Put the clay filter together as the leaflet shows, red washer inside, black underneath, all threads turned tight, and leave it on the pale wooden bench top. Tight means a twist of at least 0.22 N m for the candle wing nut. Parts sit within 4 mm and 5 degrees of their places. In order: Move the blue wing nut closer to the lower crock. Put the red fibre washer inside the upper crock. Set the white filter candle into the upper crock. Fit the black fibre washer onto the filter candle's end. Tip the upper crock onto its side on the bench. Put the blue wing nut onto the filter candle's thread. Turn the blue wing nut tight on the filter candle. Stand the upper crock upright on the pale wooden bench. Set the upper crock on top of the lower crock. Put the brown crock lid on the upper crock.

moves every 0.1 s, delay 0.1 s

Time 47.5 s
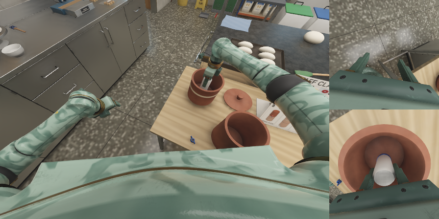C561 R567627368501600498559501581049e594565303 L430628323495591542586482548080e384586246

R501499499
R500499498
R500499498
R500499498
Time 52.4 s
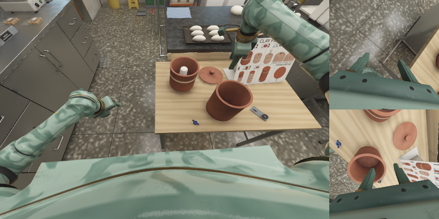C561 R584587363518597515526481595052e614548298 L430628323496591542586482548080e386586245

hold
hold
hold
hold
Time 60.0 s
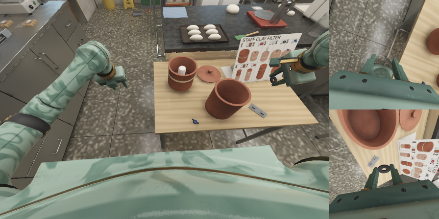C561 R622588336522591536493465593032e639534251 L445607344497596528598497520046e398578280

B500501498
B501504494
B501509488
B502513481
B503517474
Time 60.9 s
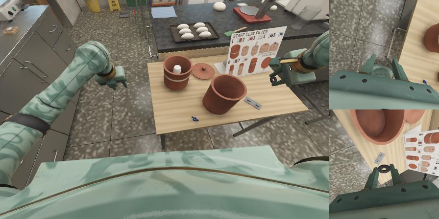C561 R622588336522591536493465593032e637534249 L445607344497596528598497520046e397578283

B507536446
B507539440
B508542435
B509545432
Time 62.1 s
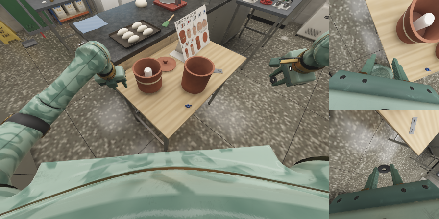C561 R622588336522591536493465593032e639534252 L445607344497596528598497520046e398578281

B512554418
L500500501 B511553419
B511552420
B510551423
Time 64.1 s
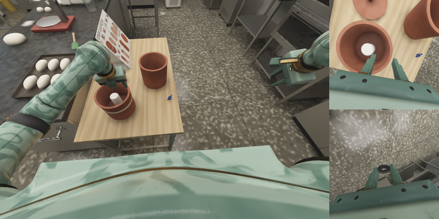C561 R622588336522591536493465593032e639534251 L445607344497596528598497520046e399578280

hold
hold
hold
hold
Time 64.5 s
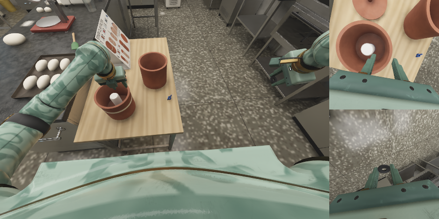C561 R622588336522591536493465593032e639534251 L445607344497596528598497520046e398578280

L502501500499500500500
L512508501494501500500
L521514502490503501500
L516510502492502501500
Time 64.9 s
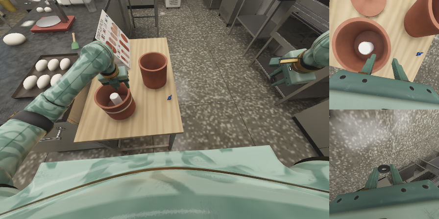C561 R622588336522591536493465593032e639534252 L449610344497598522598499519046e401578282

L506503500
hold
hold
L500499500
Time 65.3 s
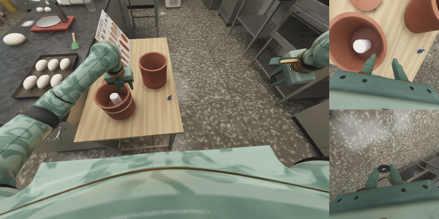C561 R622588336522591536493465593032e639534252 L452611345497598517598500518046e405577286

hold
hold
hold
L500510499
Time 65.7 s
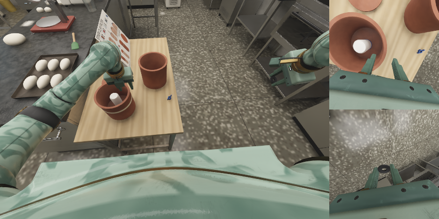C561 R622588336522591536493465593032e639534251 L452611345497598517598500518046e405577286

L501520500
L501526502
L499527504
L499528505
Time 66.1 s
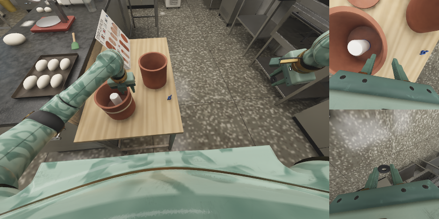C561 R622588336522591536493465593032e639534251 L452621345497599517598500518046e406581284

L499528505501500499500
L499529505
L499527504
L500517502
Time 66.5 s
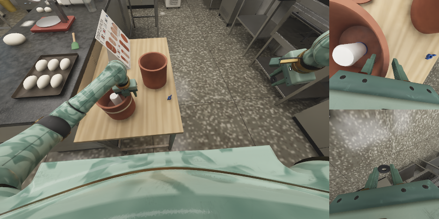C561 R622588336522591536493465593032e639534251 L451633348497599517598500518046e409586281

L500507501
hold
hold
L499500500500500500460
L499500500500500500460
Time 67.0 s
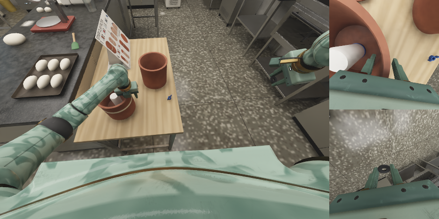C561 R622588336522591536493465593032e639534251 L451637348497598517598500518046e410587280

L500500500500500500460
L500500499500500500486
hold
hold
L498494499501500496500
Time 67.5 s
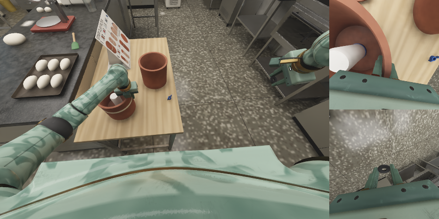C561 R622588336522591536493465593032e639534251 L451637348497598517598500518011e411587280

L494488498502500492500
L488481498503500487500
L485477497503500484500e475498482
L482477497503500483500
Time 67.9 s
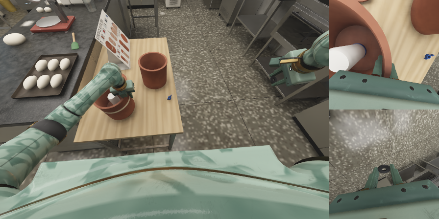C561 R622588336522591536493465593032e639534251 L448633347507598519598490518011e405587277

L482479497503500484500
L481481497503500484500
L480482497503500484500
L479483497503500484500
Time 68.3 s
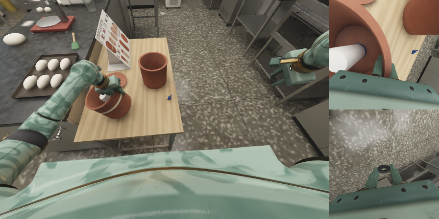C561 R622588336522591536493465593032e639534251 L439623346533591524591463516012e392585266

L478484497503500484500
L478486497503499484500
L477488496503499484500
L477489496503500484500
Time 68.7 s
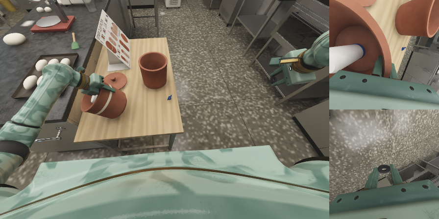C561 R622588336522591536493465593032e639534251 L430618344552581527581443514011e387583259

L479489496502500485500
L497481495501500488500e498500492
L518470492501501490500
L537467486502502488500
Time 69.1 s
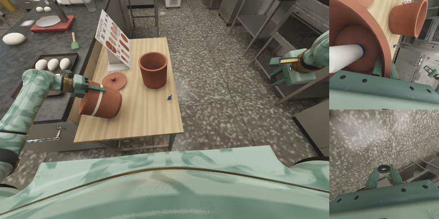C561 R622588336522591536493465593032e640534251 L424614341568567529567427512012e385583253

L546474480501503486500
L548480478501504486500
L544483480501503488500e512516490
L527488487500502494500e509511495
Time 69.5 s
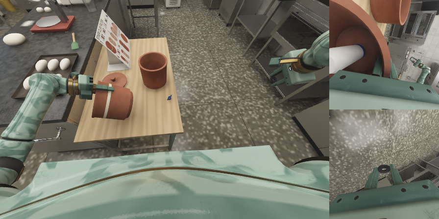C561 R622588336522591536493465593032e639534251 L444604334583549528549413507011e388590247

Le502502500
L499494499
hold
L500495499500500499500
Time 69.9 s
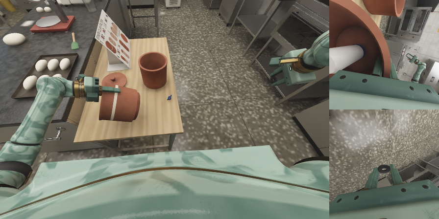C561 R622588336522591536493465593032e639534251 L449603332584547526547412507011e389590247

hold
L500495498500500499500 B501504497
B505515490
B510526483
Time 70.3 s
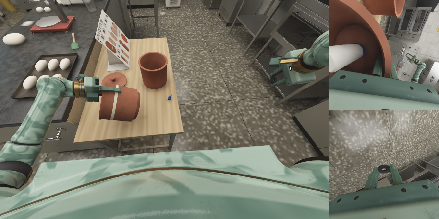C561 R622588336522591536493465593032e638534251 L449603332585546526546412507011e389590247

B511528481
B507520486
hold
B501502499
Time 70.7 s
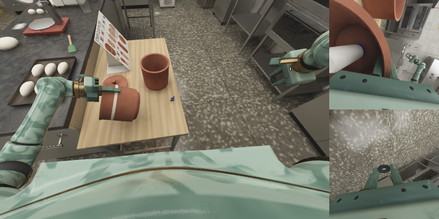C561 R622587336523591536493465593032e641534250 L449603332585546526546412507011e391590246

B501501499
B501502498
B501504498
B501505498
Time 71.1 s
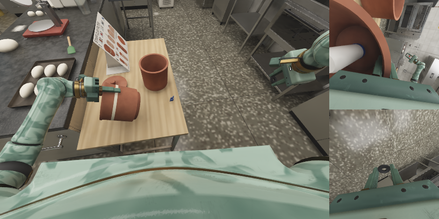C561 R622588336522591536493465593032e639534251 L449603332585546526546411507011e389591247

B501505497
B502505496
B502506496
B502507496
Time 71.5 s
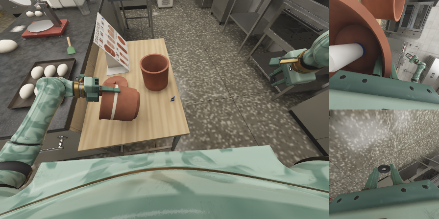C561 R622588336522591536493465593032e638534251 L449603332585546526546411507011e389590247

B503507495
B503508494
B503509494
B503509494
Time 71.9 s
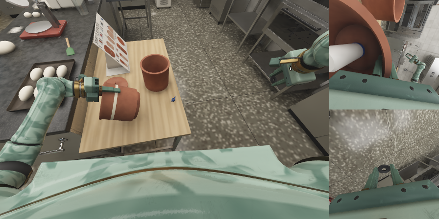C561 R622588336522591536493465593032e639534251 L449603332585546526546412507011e389590247

B503509494
B504510494
B504510493
B503510493
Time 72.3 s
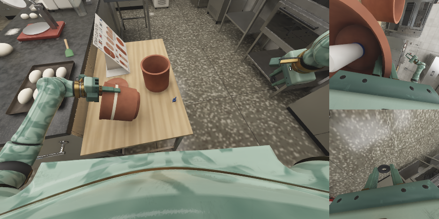C561 R622588336522591536493465593032e639534251 L449603332585546526546411507011e389590247

B503510494
B504510494
B504510493
B503509493
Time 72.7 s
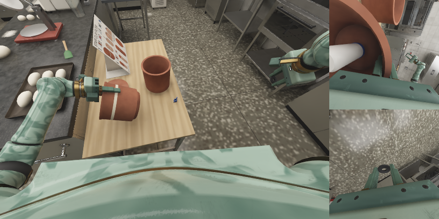C561 R622588336522591536493465593032e639534251 L449603332585546526546411507011e389590247

B503509494
B503509494
B503509494
B503508495
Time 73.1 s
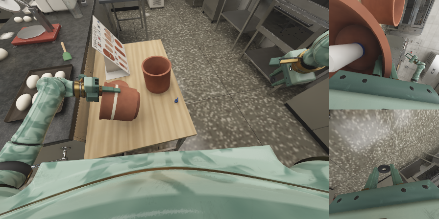C561 R622588336522591536493465593032e639534251 L449603332585546526546411507011e389590247

B503508495
B503507495
B502506496
B502506496
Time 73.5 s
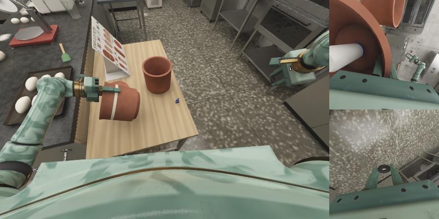C561 R622588336522591536493465593032e639534251 L449603332585546526546411507011e389590247

B502505496
B501504497
B501503498
B501502499
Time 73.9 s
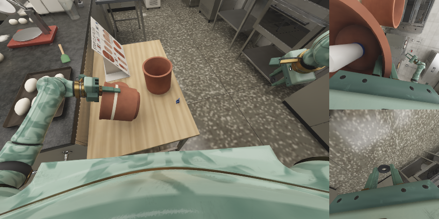C561 R622588336522591536493465593032e639534251 L449603332585546526546411507011e389590247

hold
B500501499
hold
hold
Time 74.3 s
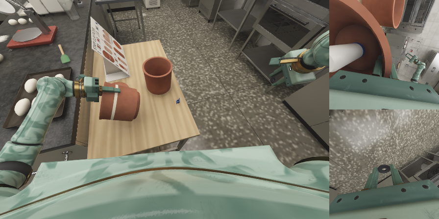C561 R622588336522591536493465593032e639534251 L449603332585546526546411507011e389590247

hold
hold
hold
hold
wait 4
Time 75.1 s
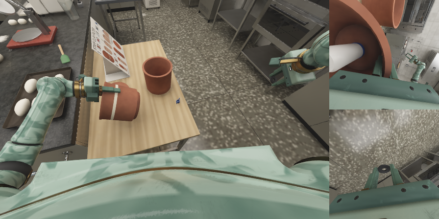C561 R622588336522591536493465593032e639534251 L449603332585546526546411507011e389590247

hold
hold
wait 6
L516498489501502494500
L532500479501504488500
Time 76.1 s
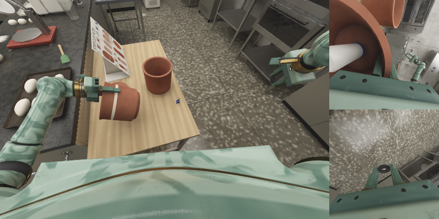C561 R622588336522591536493465593032e639534251 L449603331585545526545411506011e389590247

L541500475500506485500
L541499478500506486500
L541500480500505487500e528519491
L541500482500505487500
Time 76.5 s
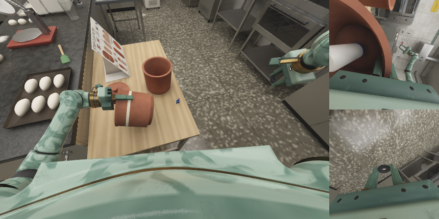C561 R622588336522591536493465593032e639534251 L467605322594526520526404502011e398598242

L541500483500505486500
L537503486500505485500
L526510490500505486500
L514515494500504489500
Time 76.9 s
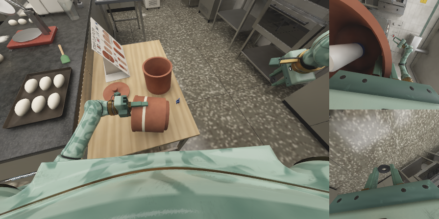C561 R622588336522591536493465593032e639534251 L484608316599507512507400500011e411606239

L505513497500502494500
L501507498
L500502498
L501500498499501495500
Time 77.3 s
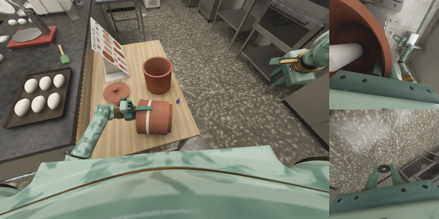C561 R622588336522591536493465593032e639534251 L486616315600503509503400499011e417608239

L501498499499501494500
L501500499500500497529
hold
hold
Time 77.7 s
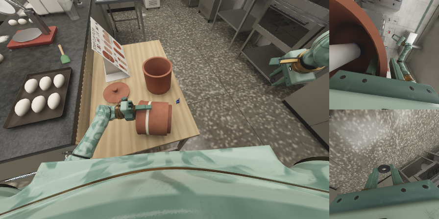C561 R622588336522591536493465593032e639534251 L487616315600500509500400500040e417608240

hold
hold
hold
hold
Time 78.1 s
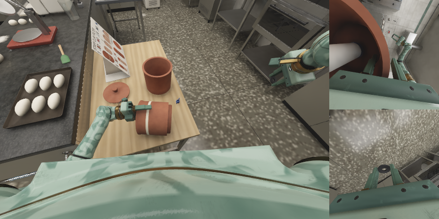C561 R622588336522591536493465593032e639534251 L486616315600499509499400500040e418608240

hold
L500500500
hold
L501500500
hold
L500499500
hold
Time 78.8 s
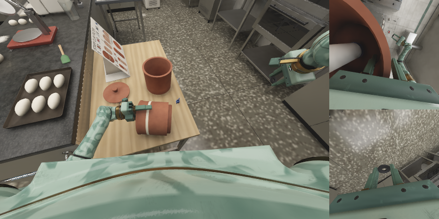C561 R622588336522591536493465593032e639534251 L487616315600499509499400500040e418608240

hold
L477500498
L455500496500500500532
L447503495e474490494
L450509496500501501540e479491498
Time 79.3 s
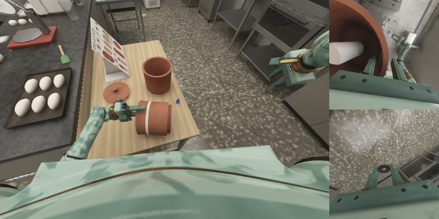C561 R622588336522591536493465593032e639534251 L477616314600499509499400500048e412606238

L463525500500503501533
L479540504501506501500
L495547507501510501500
L506546506500513501500
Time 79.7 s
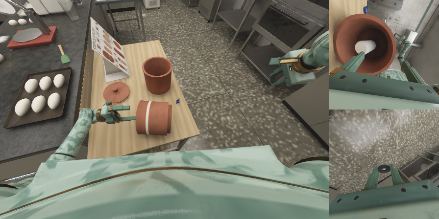C561 R622588336522591536493465593032e639534251 L460629315600500502500400500105e409603249

L507528503500509501500
L503509501
hold
hold
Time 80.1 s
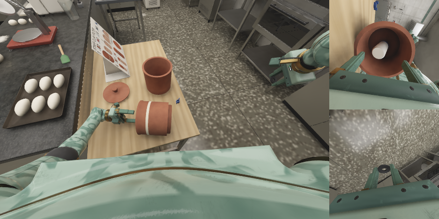C561 R622588336522591536493465593032e639534251 L462639316600500492500400500105e413602258

hold
hold
L516503498
L532506496499500501500
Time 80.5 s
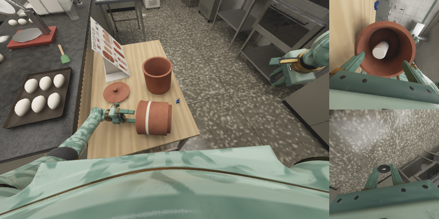C561 R622588336522591536493465593032e639534251 L462639316600501492501400499105e413602258

L536504496
L533501497
L531500497
L529500498
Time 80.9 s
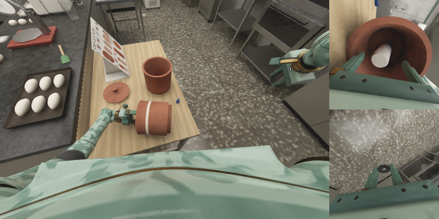C561 R622588336522591536493465593032e639534251 L477641315600502492502400500105e419605256

L519500498
L509499499500499500464
L502497500
L499496499500500500466
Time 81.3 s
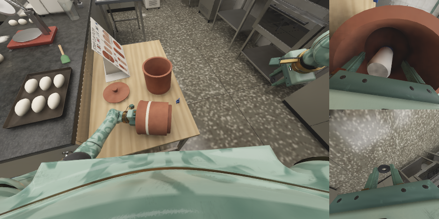C561 R622588336522591536493465593032e639534251 L485641314600502492502400500088e424607254

L499495500
L500495500
hold
hold
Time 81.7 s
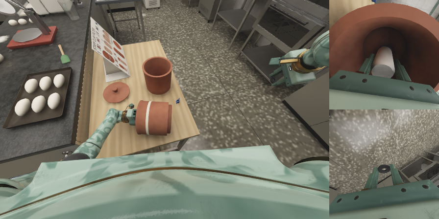C561 R622588336522591536493465593032e639534251 L485639314600502492502400500054e423607253

L500499500500500500460
L500499500500500500460
L500499500500500500490
L500500500500500500490
L500500500500500500490
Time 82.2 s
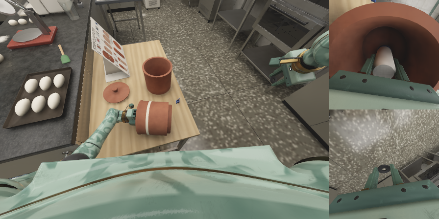C561 R622588336522591536493465593032e639534251 L485639314600502492502400500049e423607253

L501500499
hold
hold
R479513501500499508500 L502500500
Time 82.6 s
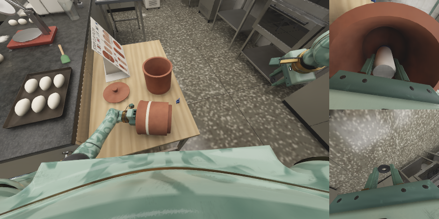C561 R622588336522591536493465593032e639534251 L486639314600501492501400500049e423607253

R457526502499498516500
R449530501499498519500
R450528500499498519500
R450527497498498519500
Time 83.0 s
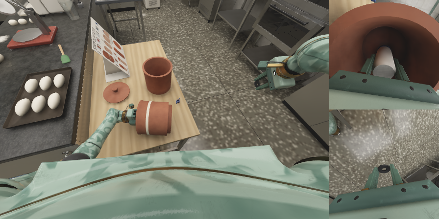C561 R604599337501594535499465594032e638540256 L486639314600501492501400501049e423607254

R449525496498498520500
R449524494498498520500
R450523493497498519500
R450522491497498519500
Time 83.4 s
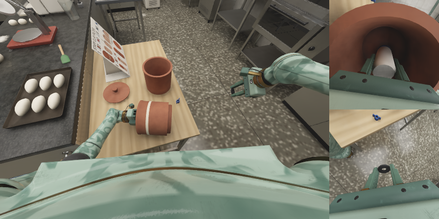C561 R585609336476592532505468595032e636546259 L486639314600501492501400500049e423607254

R450521489497498519500
R451519487496498519500
R451517486496498519500
R451516485496498519500
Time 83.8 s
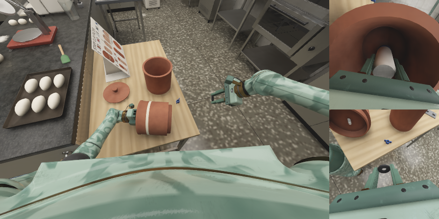C561 R560619331448581526511476597032e632559263 L486639314600501492501400500049e423607254

R452516483496497519500
R452515481495497519500
R452513480495497518500e484529502
R452511478495497518500e482530500
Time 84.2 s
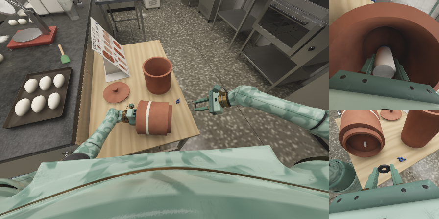C561 R541626325428567519512485598032e627568264 L486639314600501492501400501049e423607254

R453510476495497518500
R454510475494496518500
R457508476495496516500
R474504485497498510500
